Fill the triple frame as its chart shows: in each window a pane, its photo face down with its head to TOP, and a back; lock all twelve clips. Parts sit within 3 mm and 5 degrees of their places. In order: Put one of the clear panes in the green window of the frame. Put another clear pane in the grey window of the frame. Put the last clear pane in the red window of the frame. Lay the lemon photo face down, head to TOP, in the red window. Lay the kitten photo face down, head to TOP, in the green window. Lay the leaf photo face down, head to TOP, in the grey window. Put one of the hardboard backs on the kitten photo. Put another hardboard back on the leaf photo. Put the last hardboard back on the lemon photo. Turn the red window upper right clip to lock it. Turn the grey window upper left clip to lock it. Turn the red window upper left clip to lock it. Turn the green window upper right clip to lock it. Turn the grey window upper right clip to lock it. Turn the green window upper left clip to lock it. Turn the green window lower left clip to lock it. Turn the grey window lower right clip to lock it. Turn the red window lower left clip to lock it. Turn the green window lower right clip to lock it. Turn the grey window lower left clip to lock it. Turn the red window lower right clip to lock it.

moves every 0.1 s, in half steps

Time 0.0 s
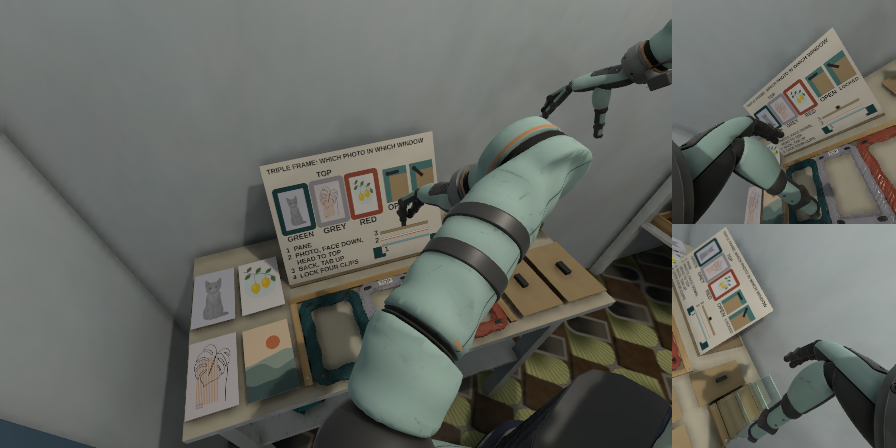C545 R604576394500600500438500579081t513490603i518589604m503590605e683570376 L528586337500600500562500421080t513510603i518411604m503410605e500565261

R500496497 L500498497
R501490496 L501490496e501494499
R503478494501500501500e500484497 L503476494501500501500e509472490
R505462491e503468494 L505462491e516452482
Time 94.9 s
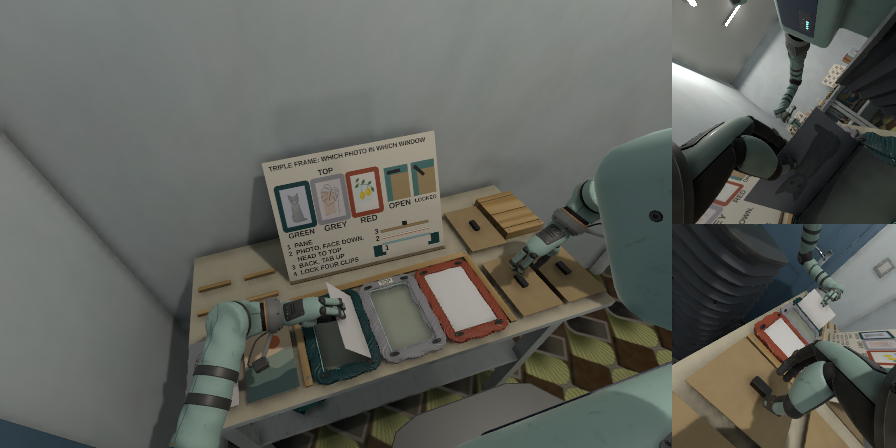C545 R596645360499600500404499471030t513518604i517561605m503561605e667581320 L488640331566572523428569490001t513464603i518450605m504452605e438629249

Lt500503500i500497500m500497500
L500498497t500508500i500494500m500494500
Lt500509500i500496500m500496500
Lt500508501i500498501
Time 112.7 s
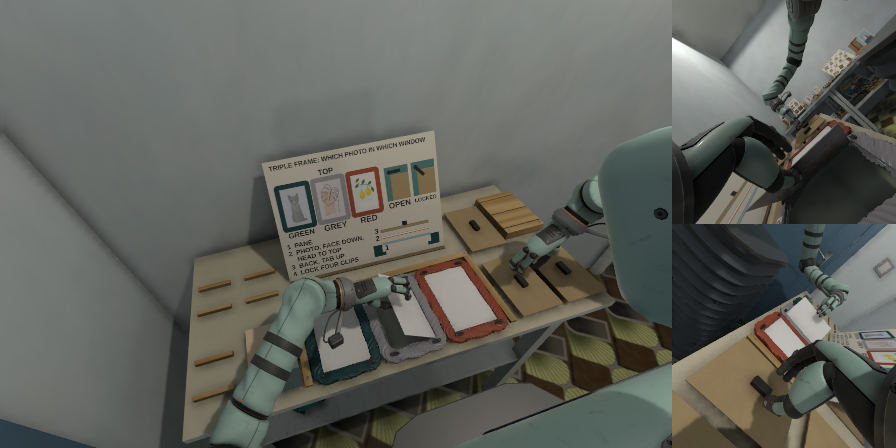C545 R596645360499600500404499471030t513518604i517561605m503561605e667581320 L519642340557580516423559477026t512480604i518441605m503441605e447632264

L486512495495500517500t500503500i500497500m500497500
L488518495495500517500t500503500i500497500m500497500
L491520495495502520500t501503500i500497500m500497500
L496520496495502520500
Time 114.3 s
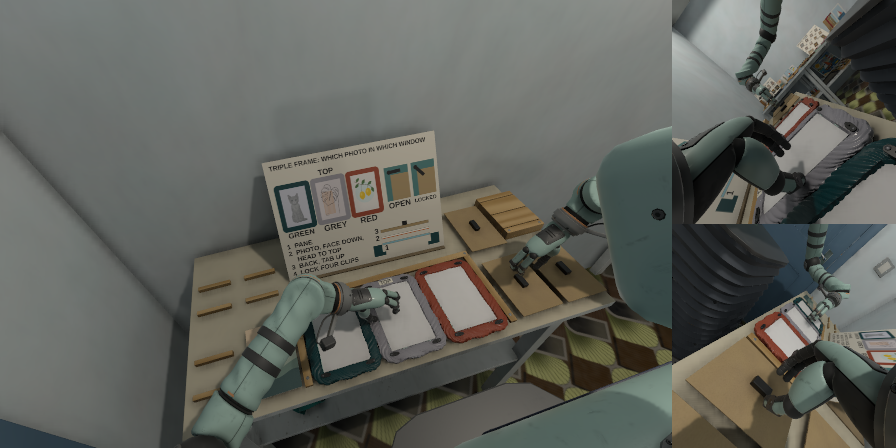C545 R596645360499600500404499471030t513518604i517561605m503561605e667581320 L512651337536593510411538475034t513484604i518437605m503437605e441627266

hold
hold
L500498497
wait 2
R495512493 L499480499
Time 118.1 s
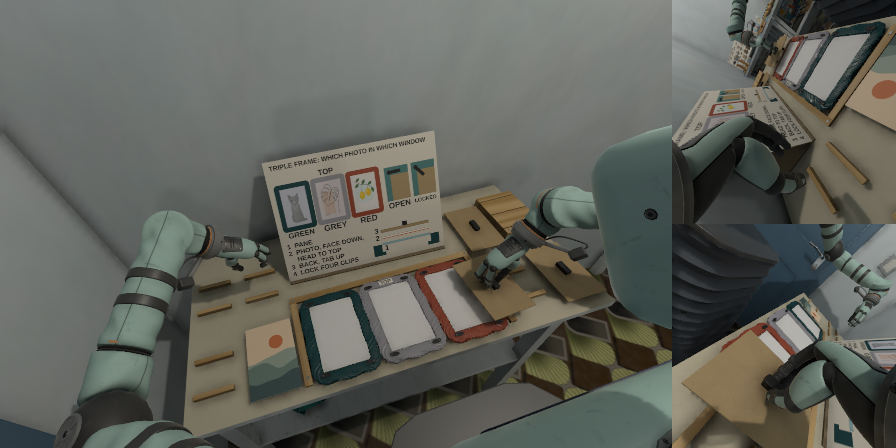C545 R570646352499600498404498471010t513525604i518547606m503549605e659590329 L440632359492597525404499473034t513484604i518437605m503437605e424598272

R394496471497502503500
R395496470497502503500
R395496470499500504500
R394496471499500504500
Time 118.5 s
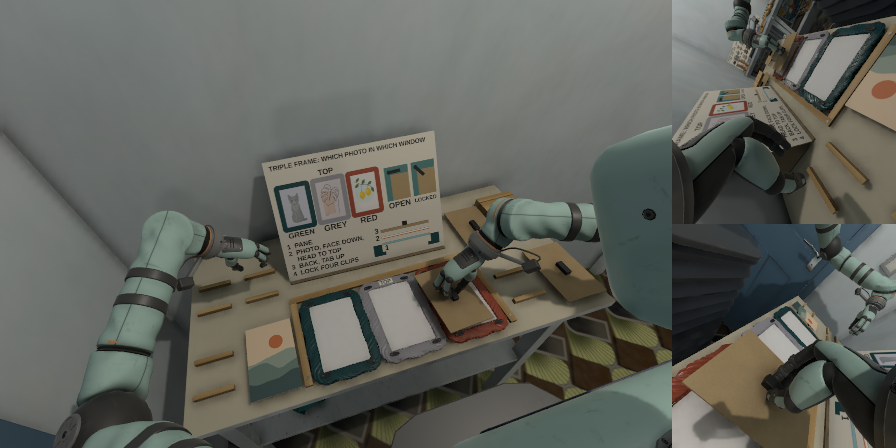C545 R547646346498600496404497472010t513525604i518547606m503549605e643598339 L440632359492597525404500473034t513484604i518437605m503437605e424598272

R395498470497502503500
R395498470497502503500
R397498471497500503500
R397498471496500504500
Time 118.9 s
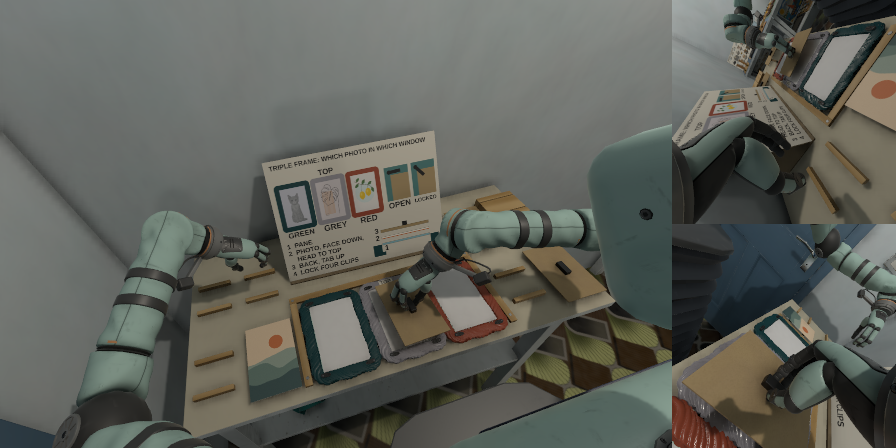C545 R523646340497600493404495472010t513525604i518547606m503549605e622604346 L440632359492597525404500473034t513484604i518437605m503437605e424598272

R395498473497502506500
R395498473499502504500
R397498471499502504500
R401496472499502504500
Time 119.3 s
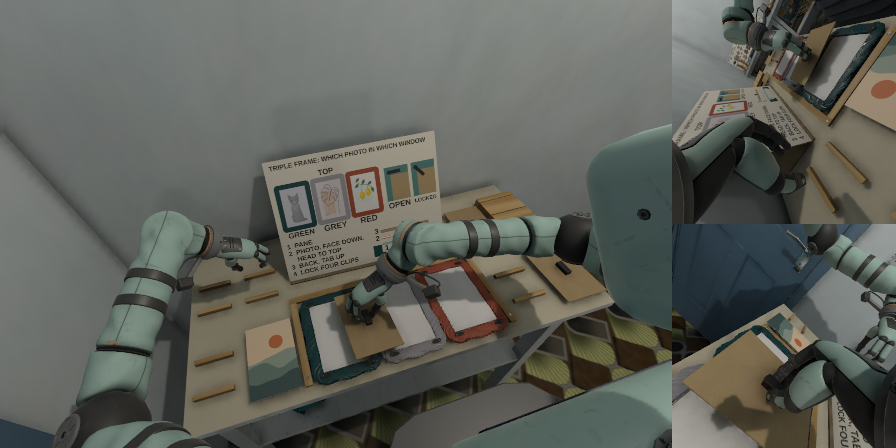C545 R500646333495599491404492473010t513525604i518547606m503549605e599606347 L440632359492597525404500473034t513484604i518437605m503437605e424598272

R410496475
R432498479499500504500
R457498488t502508498i499492497
R481496494500502503500
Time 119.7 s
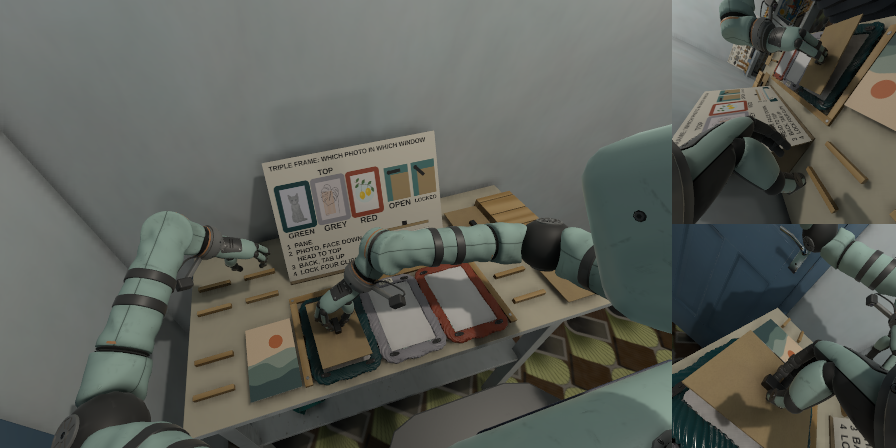C545 R486646330493599490404491473010t513525604i518547606m503549605e584607344 L440632359493597525404500473034t513484604i518437605m503437605e424598272

hold
hold
R503498500
hold
hold
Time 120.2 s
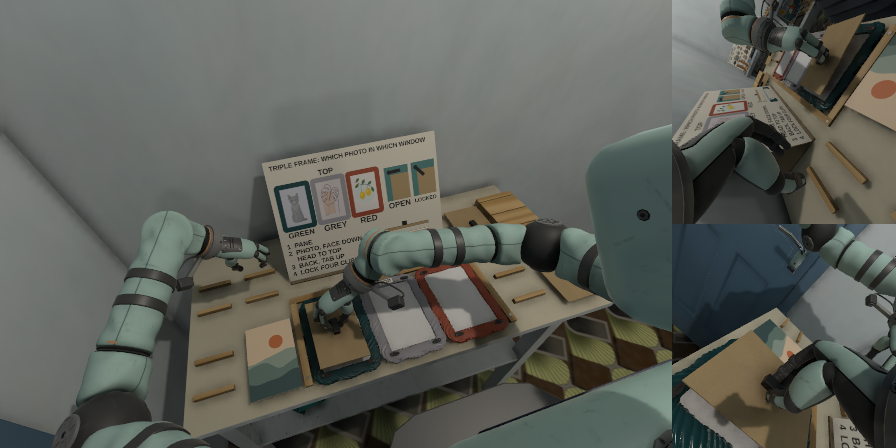C545 R486647330493599490404490474010t514525604i518547606m503549605e584607344 L440632359493597525404500473034t513484604i518437605m503437605e424598272

hold
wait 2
R506496500
R507496501
hold
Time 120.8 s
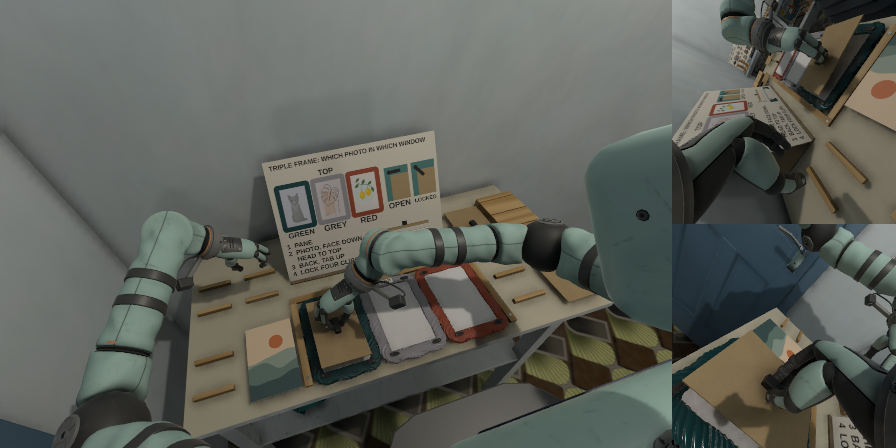C545 R486646330493599490404490474010t514525604i518547606m503549605e584607344 L440632359493597525404500473034t513484604i518437605m503437605e424598272

hold
hold
R500508497499502504500
R497518497499506507500
R499518499
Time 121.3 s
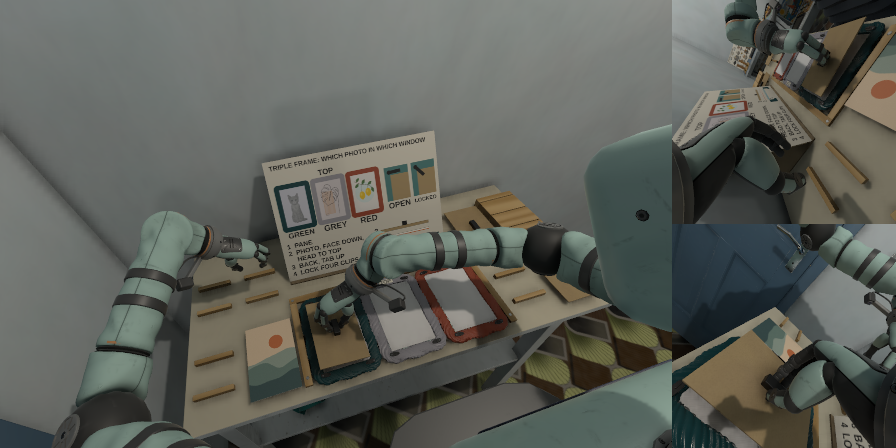C545 R486649330490599490404488476010t514525604i518547606m503548605e585609343 L440632359493597525404500473034t513484604i518437605m503437605e424598272

R501514501
R502508504
R500504506503500503500
R503504503509500505500
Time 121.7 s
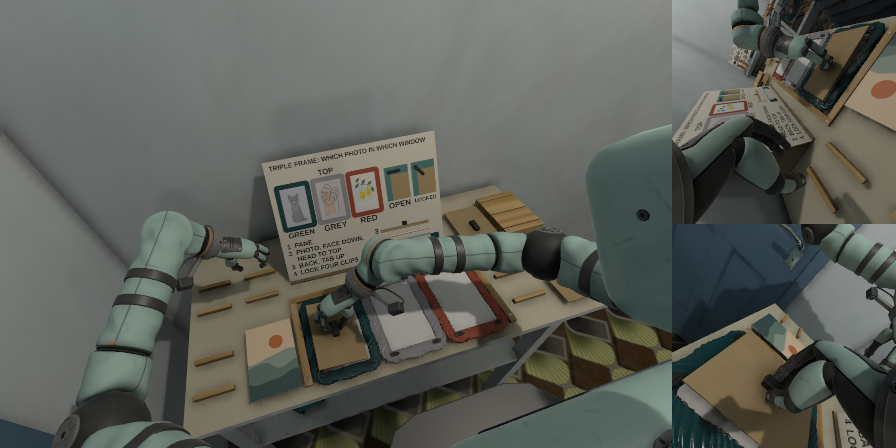C545 R485652331489599491404487476010t514525604i518547606m503548605e585611342 L440632359493597525404500473034t513484604i518437605m503437605e424598272

R507506498513500504500
R511502497510500501500
R515500498504500498500
R510502498504500490500
